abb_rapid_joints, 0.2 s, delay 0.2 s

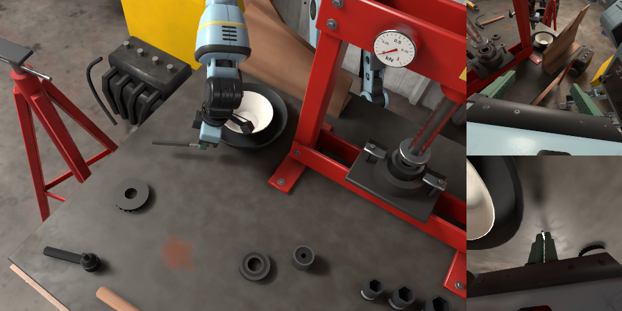R joints -29 121 16 72 -72 61 -76, 472 -651 60, -6 -24 -97, 97 -26 0, 5. L joints 94 29 -40 110 -75 80 -28, 436 20 326, -9 -82 -56, -98 19 -11, 110. Torso joints 423. Camera 1072 -698 947, -52 11 -84, 18 98 1
T_ROB_R: MoveAbsJ [-29.4,120.8,16.1,71.8,-72.2,61.3,-75.7], vmax, fine, tool0;
T_ROB_R: g_MoveTo 4.7;
T_ROB_L: MoveAbsJ [94.0,29.2,-40.3,109.8,-74.9,80.3,-27.6], vmax, fine, tool0;
T_ROB_L: g_MoveTo 110.0;
Set_torso [422.7];

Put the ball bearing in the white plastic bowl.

T_ROB_R: MoveAbsJ [-22.8,121.5,18.8,68.0,-66.6,66.6,-74.4], vmax, fine, tool0;
T_ROB_R: g_MoveTo 0.4;
